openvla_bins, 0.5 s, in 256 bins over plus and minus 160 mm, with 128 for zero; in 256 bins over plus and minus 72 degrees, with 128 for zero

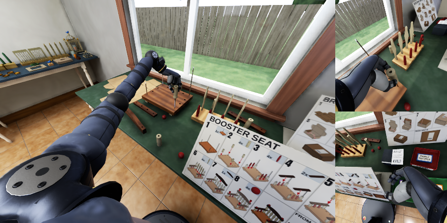R 508 257 219, -73 35 59, 61 -6 79, 28, tips 15 25 124, 23 68 125, 7 68 126, -10 41 66, -21 39 60. L 50 -129 687, 17 92 36, -92 28 -28, 11, tips 14 -28 124, 15 -63 125, 7 -45 63, -10 -43 56, -22 -42 51. Base. Head 31 42. Camera 563, 0 -75 -67

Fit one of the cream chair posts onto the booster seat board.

128 128 128 128 128 128 72 128 128 128 128 128 128 128 128 128 128 128 128 128 128 128 128 167 163 128 128 128 0 129 128 129 128 128 128 128 128 128 128 128 128 128 128 128 128 128 128 128 128
